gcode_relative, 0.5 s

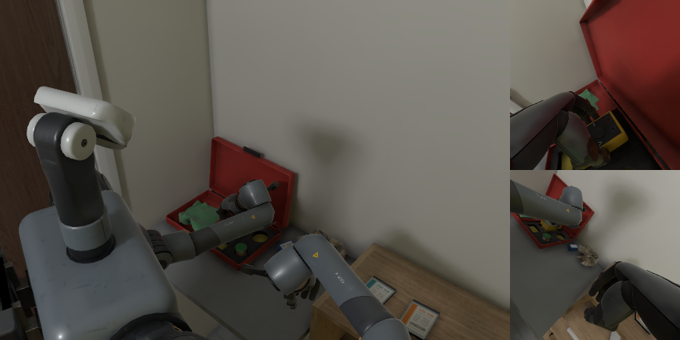R 450 38 995, 1 0 -100, 84 55 0, 20, tips 17 28 124, 25 66 125, 6 65 125, -14 65 121. L 542 491 855, 16 8 -98, 32 -95 -3, 51, tips 17 -12 124, 26 -79 124, 6 -79 124, -15 -79 121. Base. Camera 5 -552 1855, 41 71 -57, 87 -50 0

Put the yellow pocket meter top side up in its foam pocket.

T1 G91 G1 X0.0 Y0.0 Z0.0 A0.0 B0.0 C0.0 S20.5
T2 G91 G1 X-3.3 Y0.8 Z-8.5 A0.7 B1.2 C-2.0 S36.1
